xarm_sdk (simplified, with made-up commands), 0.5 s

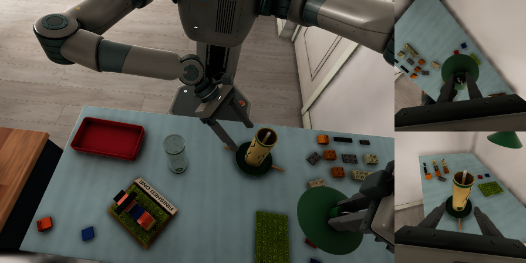R 521 189 120, 24 69 -68, 95 -32 0, 87. L 733 393 277, 0 -1 -100, 91 -42 0, 31. Camera 868 134 725, -47 -12 -87, -26 97 1
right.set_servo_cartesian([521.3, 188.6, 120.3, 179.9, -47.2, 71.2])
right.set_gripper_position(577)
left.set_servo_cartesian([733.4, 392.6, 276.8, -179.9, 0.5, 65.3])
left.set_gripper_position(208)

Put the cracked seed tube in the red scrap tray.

right.set_servo_cartesian([539.5, 251.3, 119.2, 179.8, -55.0, 66.6])
left.set_servo_cartesian([734.9, 393.9, 277.5, -180.0, 0.2, 65.3])
left.set_gripper_position(1)
